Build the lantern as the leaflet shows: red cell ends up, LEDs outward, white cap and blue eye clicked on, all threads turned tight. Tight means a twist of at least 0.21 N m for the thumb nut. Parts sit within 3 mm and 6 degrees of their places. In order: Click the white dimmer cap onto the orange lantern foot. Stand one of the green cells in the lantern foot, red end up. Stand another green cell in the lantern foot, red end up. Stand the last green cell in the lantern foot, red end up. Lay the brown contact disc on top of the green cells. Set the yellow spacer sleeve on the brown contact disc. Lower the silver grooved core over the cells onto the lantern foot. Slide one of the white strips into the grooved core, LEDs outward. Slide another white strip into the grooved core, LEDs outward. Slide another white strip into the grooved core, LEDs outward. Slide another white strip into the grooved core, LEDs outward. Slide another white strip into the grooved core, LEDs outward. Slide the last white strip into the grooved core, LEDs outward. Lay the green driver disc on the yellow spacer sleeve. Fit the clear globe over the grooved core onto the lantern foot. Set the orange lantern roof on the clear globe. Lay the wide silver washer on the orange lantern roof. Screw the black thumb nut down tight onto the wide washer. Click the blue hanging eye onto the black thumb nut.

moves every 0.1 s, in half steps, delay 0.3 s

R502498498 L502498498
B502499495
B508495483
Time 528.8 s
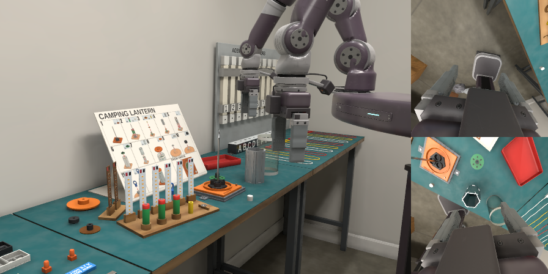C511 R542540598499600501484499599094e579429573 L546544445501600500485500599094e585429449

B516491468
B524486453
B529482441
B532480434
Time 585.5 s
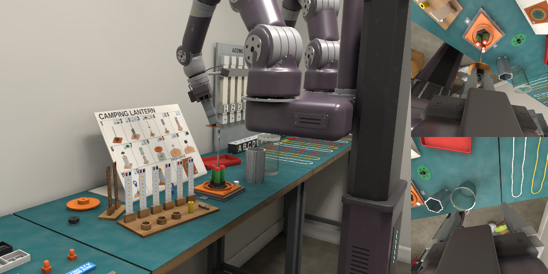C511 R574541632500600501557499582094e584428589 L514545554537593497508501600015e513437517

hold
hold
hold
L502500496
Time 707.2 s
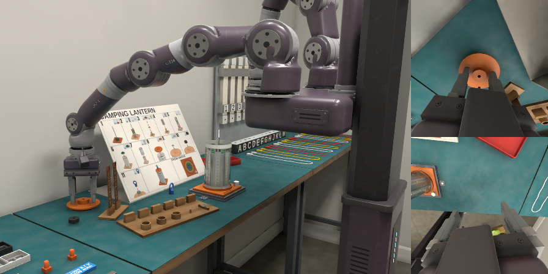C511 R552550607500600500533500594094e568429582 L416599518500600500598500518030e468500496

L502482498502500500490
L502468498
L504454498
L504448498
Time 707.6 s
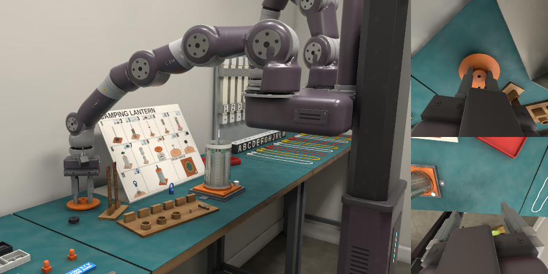C511 R552550607500600500533500594094e568429582 L416597518500600500598500518030e467498496

L502444500
L502444500
L502444498
L502446498
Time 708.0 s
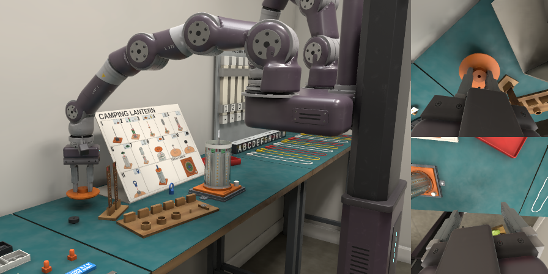C511 R552550607500600500533500594094e568429582 L416587518500600501598500518030e467487496

L504440498
L508434499
L526418503
L550406506
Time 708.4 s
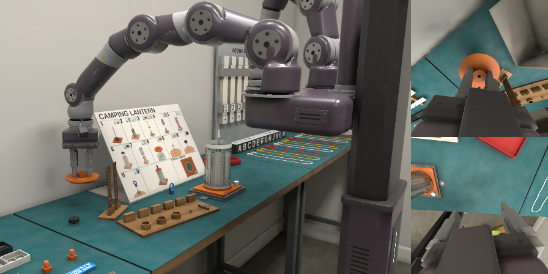C511 R552550607500600500533500594094e568429582 L416575518499600501598500518030e468476495

L578408507
L600422507
L615438511
L621452516
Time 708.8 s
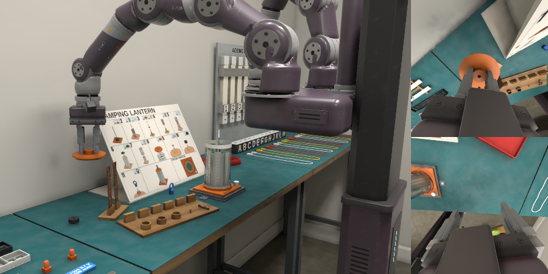C511 R552550606500600500533500594094e568429582 L425557519499600501598501518030e475455495

L621462520
L622468526
L623474536
L620480544
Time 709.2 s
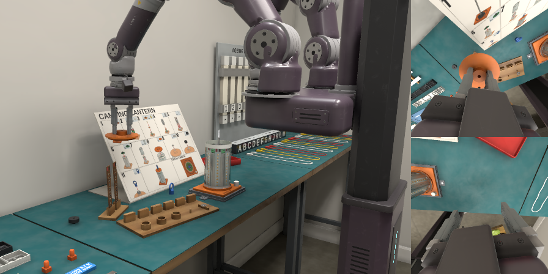C511 R552550607500600500533500594094e568429582 L450546522499600501598501518030e491437496

L615482555
L609482565
L604482576
L599484584
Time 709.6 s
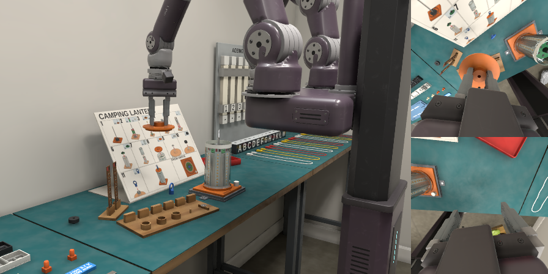C511 R552550607500600500533500594094e568429582 L476541532499600500598501518030e506429500

L593486589
L588488592
L583494588
L574502579
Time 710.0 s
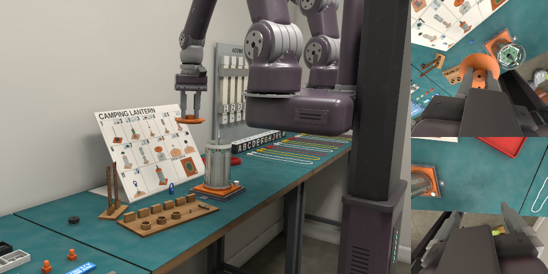C511 R552550607500600500533500594094e568429582 L497537549499600499598501518030e518428508

L550512554
L531520530
L513514512
L504504502
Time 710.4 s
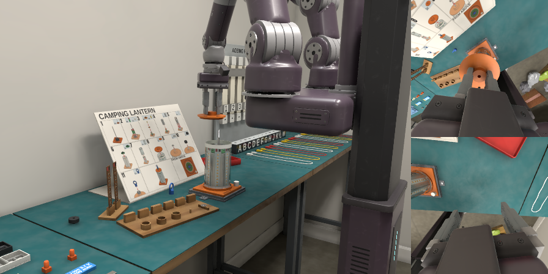C511 R552550607500600500533500594094e568429582 L512538565499600499598501518030e525432517

hold
R500498498
hold
hold
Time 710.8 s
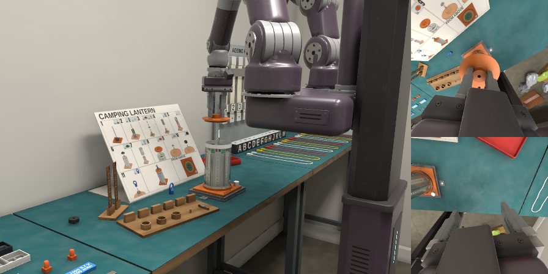C511 R552550607500600500533500594094e568429582 L514540567500600500598500518030e526433518

L498498496
hold
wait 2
L504502484
L505508472
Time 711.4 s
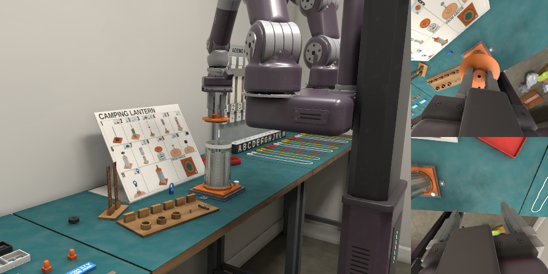C511 R552550607500600500533500594094e568429582 L513540567500600500598500518030e526433518

L507512458
R500498496 L510516449
L509514455
L506510466
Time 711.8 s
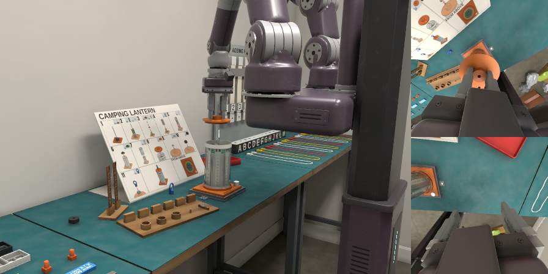C511 R552550607500600500533500594094e568429582 L514542563500600500598500518030e526432516

L504504482
hold
hold
hold
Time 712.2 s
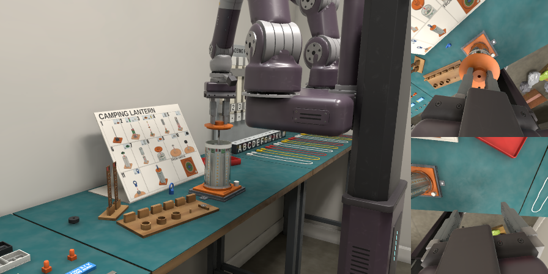C511 R552550607500600500533500594094e568429582 L515545555500600500598500518030e526431514

L500500498
L500504498
L500508498
L500510496
L500510496
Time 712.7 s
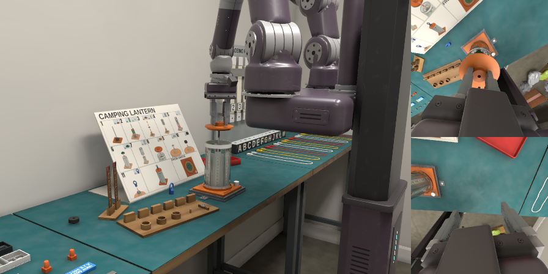C511 R552550607500600500533500594094e568429582 L516545555500600500598500518030e526431514

L500508496
L500508498
L500510498
L500510498
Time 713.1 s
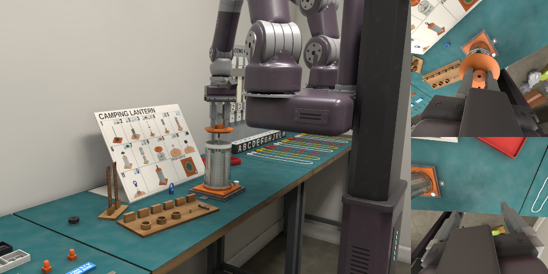C511 R552550607500600500533500594094e568429582 L516548555500600500598500518030e526433516

L500508498
L500508496
L500510496
L500510496
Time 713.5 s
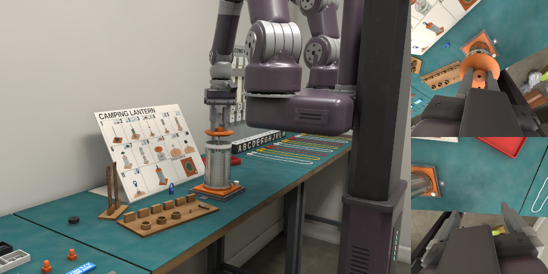C511 R552550607500600500533500594094e568429582 L515550555500600500598500518030e525434517

L500510498
L500510498
L502508498
L502508496
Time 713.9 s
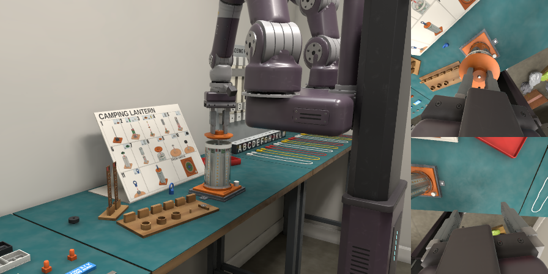C511 R552550607500600500533500594094e568429582 L515552554500600500598500518030e525436518

L500508496
L500510498
L500510498
L500508498
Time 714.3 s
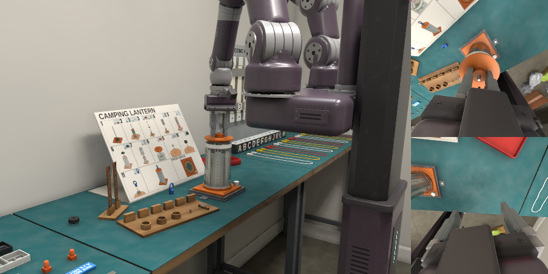C511 R552550607500600500533500594094e568429582 L516555554500600500598500518030e525438519

L500508498
L500508496
hold
L500502496
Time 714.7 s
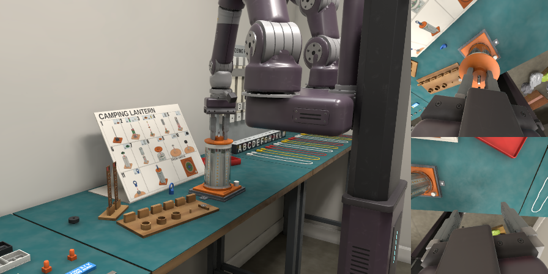C511 R552550607500600500533500594094e568429582 L516557555500600500598500518030e524439521

hold
hold
L500498498
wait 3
L500498498500500500510
hold
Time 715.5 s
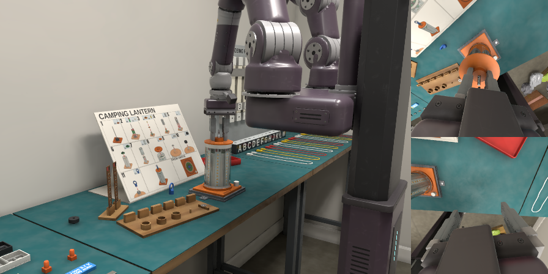C511 R552550607500600500533500594094e568429582 L516558555500600500598500518030e524439521

hold
hold
L500494496
L500480496
L500462496
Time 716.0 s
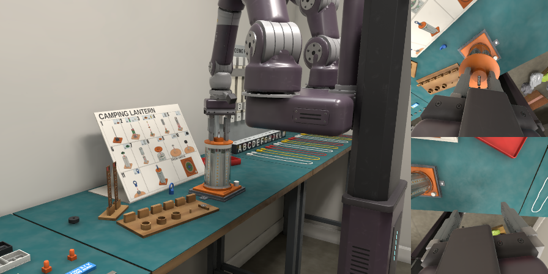C511 R552550607500600500533500594094e568429582 L515557555500600500598500518040e524439521

L502438496
L500436484500498500500
L491462455500492500500
L482500430500486500500
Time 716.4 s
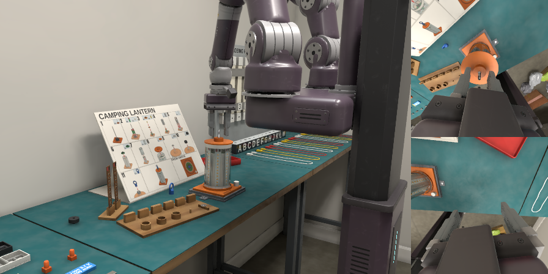C511 R552550607500600500533500594094e568429582 L516550555500600500598500518040e525434517

L478540413500482500500
L477564405500478500500
L477574401500472500500
L477576405500472500500
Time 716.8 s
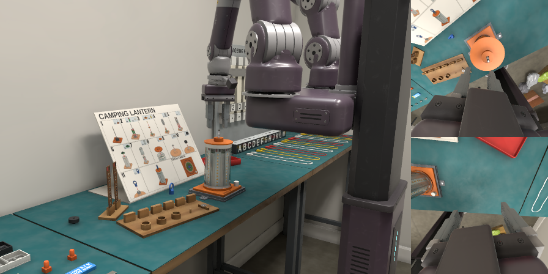C511 R552550607500600500533500594094e568429582 L512549542500600500596500527040e523430510

Re500500502 L478580407500474500500e448556498
Re500500504 L479582415500476500500e448568496
Re500500504 L484582432500482500500e445574506
L491576455500488500500
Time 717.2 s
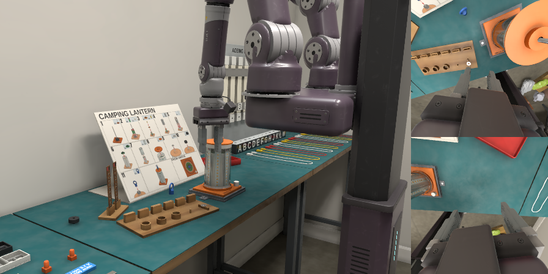C511 R552550607500600500533500594094e568429582 L507566522500600500589500546040e513439510

L497558477
L501536492
L502516498
hold
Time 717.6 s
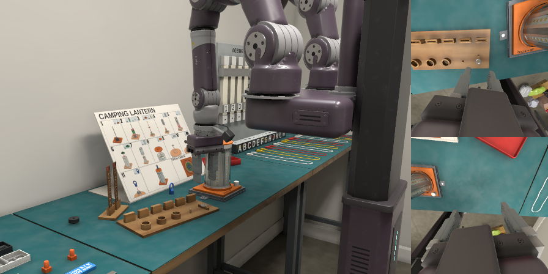C511 R551550607500600500533500594094e568429582 L504582512500600500584500554040e503454511

hold
hold
L500512498500500500490
L500528498
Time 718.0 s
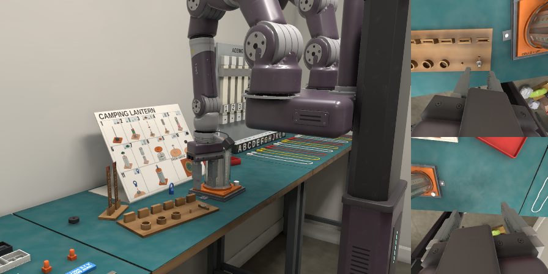C511 R552550607500600500533500594094e568429582 L504584512500600500584500554040e503456512

L500546498
L500556498
L500548498
L500534498
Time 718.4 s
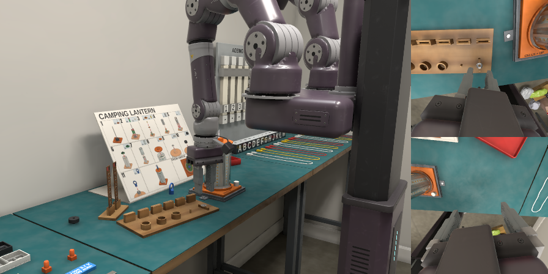C511 R552550607500600500533500594094e568429582 L504590512500600500584500554030e501463514

L500516498
hold
hold
L502498498502500500470
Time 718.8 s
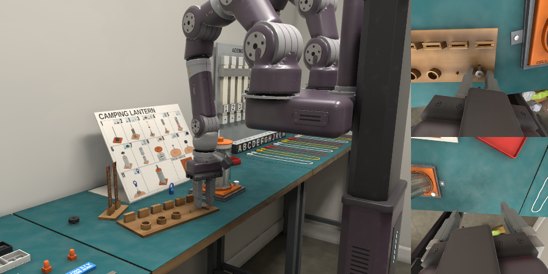C511 R552550607500600500533500594094e568429582 L504598511500600500584500554030e500471516

hold
L500498498500500500500
hold
L500496498
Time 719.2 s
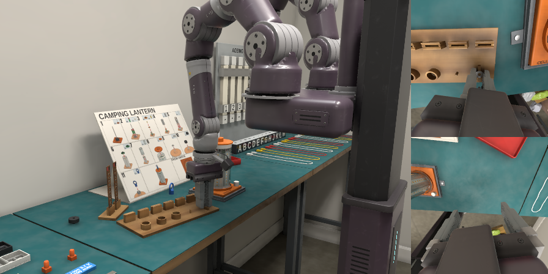C511 R552550607500600500533500594094e568429582 L504598511500600500584500554016e500471516

L500484498
L500468498
L502454498
L502440500
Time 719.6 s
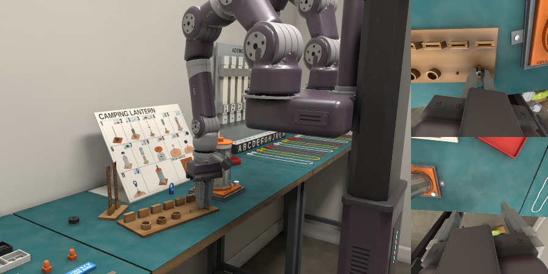C511 R552550607500600500533500594094e568429582 L504596511500600500584500554016e500469515

L503418508
L506400519
Re500500498 L512390536500504500500e544396489
L516392554500510500500e556404488
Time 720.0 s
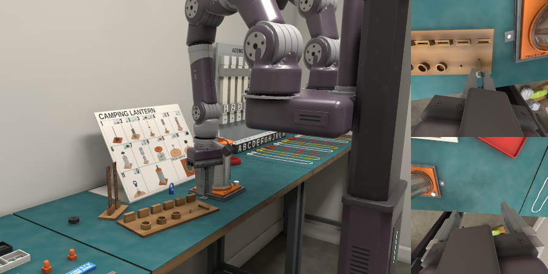C511 R552550607500600500533500594094e568429582 L504583512500600501584500554016e503456512

L518404574498520500500
L522416587498526500500
L525426601500532498500
L526438608500534498500
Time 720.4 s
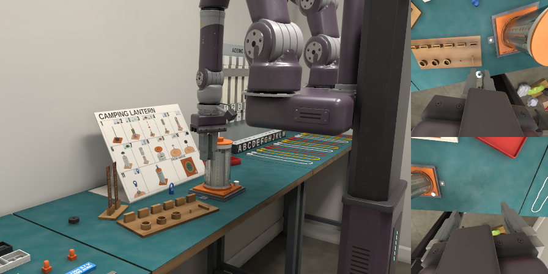C511 R552550607500600500533500594094e568429582 L507561524499600500588501547016e515435509

L526450606500530498500
L525462595500524498500
L518484568502516500500
L511502542502510500500
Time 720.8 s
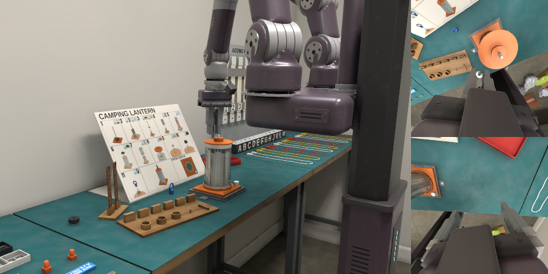C511 R552550607500600500533500594094e568429582 L512547546499600500597501526016e524430512

L504508517
hold
hold
hold
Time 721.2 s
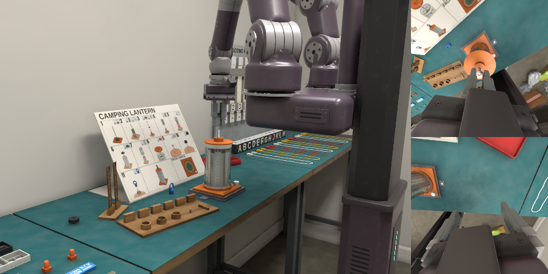C511 R552550607500600500533500594094e568429582 L515546557500600500598500518016e526432516

hold
L503502494
L503506492
L503506490
L503506488
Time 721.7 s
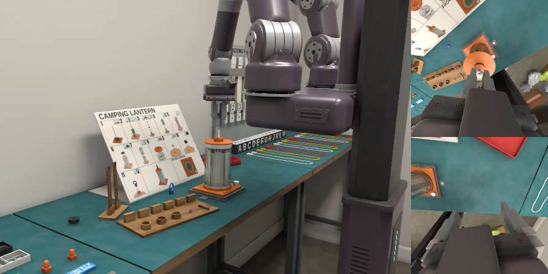C511 R552550607500600500533500594094e568429582 L515546557500600500598500518016e526433516

L501508488
L501508492
L500508496
L500508498
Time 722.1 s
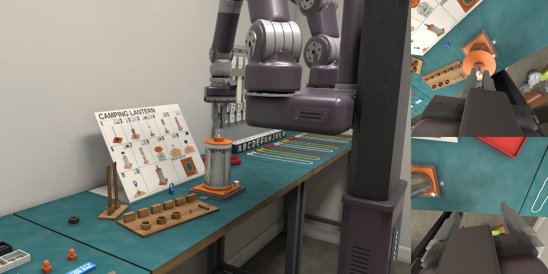C511 R552550607500600500533500594094e568429582 L516548555500600500598500518016e525433517

L500510498
L500508496
L500508496
L500510498
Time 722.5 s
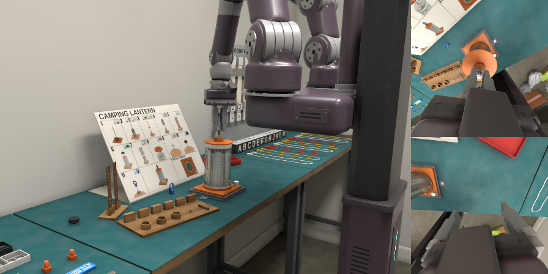C511 R552550607500600500533500594094e568429582 L515550555500600500598500518016e525435518

L502510498
L502510496
L500508498
L500508498
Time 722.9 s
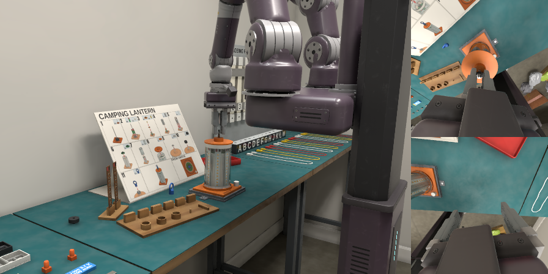C511 R552550607500600500533500594094e568429582 L515553555500600500598500518016e525436519

L500508498
hold
hold
L500500496500500500528
